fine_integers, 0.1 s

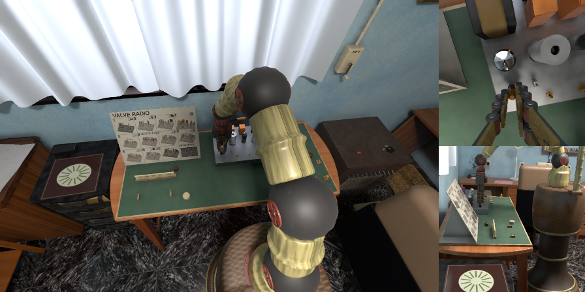R 613 28 108, -1 0 -100, -28 -96 1, 12. Base. Camera 50 175 959, 56 -13 -82, -23 -97 0
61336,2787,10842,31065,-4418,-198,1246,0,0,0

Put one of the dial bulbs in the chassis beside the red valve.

61302,2813,10214,31071,-4418,-177,0,-8,2,0
